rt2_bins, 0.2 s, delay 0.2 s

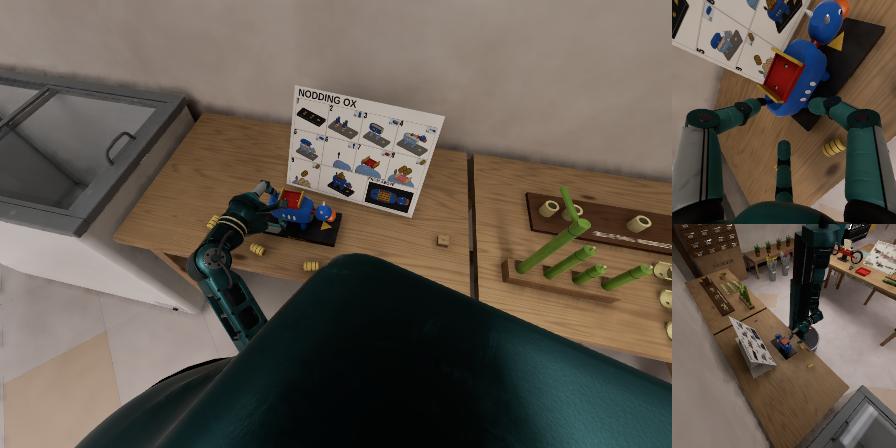R 398 -363 150, 12 -69 -72, -11 71 -70, 66, tips 0 -40 153, 36 21 152, -36 21 152. Base. Head -64 58. Camera 61 -61 747, 23 -48 -85, -90 -44 0

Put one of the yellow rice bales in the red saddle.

0 136 145 105 126 129 115 151 128 128 128 128 128 128 128 128 128 128 128 128 128 128
